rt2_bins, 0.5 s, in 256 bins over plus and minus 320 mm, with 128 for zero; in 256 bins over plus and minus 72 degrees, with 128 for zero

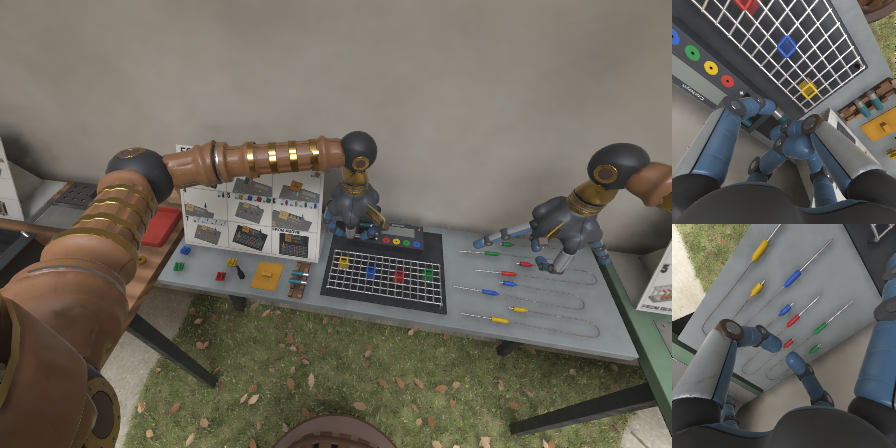R 613 -409 134, 0 0 -100, 100 1 0, 15, tips 0 -18 163, 146 0 158, 0 18 163, -146 0 158. L 637 57 97, 3 1 -100, -100 -1 -3, 0, tips 0 -13 159, 32 1 180, 0 24 113, -32 0 180. Base. Camera 113 10 764, 63 11 -77, 17 -99 0

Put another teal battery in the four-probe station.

0 128 128 128 128 128 128 235 128 128 128 128 128 128 128 128 128 128 128 128 154 113 118 128 127 127 255 128 128 128 128 128 128 128 128 128 128 128 128 128 128 128
